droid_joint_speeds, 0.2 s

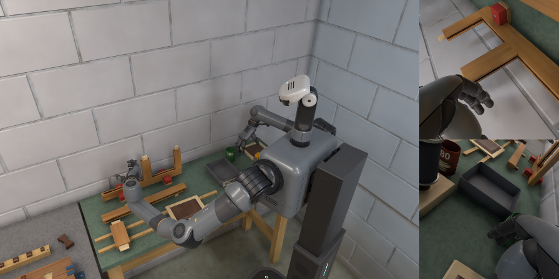R joints 18 48 -11 92 76 -89 -57, 519 -344 67, -13 -15 -98, 26 95 -18, 96, tips 17 -13 122, 29 106 123, 6 107 125, -18 107 121. L joints 21 46 -21 67 -43 26 4, 734 346 171, 97 15 -21, -14 99 7, 65, tips 17 -6 123, 27 -87 125, 6 -88 125, -16 -88 121. Torso joints 719. Base. Camera -375 874 1180, 58 -58 -58, -71 -71 0

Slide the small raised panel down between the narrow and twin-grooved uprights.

[0.12, 0.01, -0.03, -0.25, 0.01, -0.01, -0.14, 0.00, 0.000, 0.000, 0.000, 0.000, 0.000, 0.000, 0.000, 0.000, 0.000, 0.000, 0.000, 0.000, 0.01, 0.00, 0.00, -0.01, 0.00, 0.00, 0.00, 0.32, 0.000, 0.000, 0.000, 0.000, 0.000, 0.000, 0.000, 0.000, 0.000, 0.000, 0.000, 0.000, 0.000, 0.000, 0.000, 0.00]
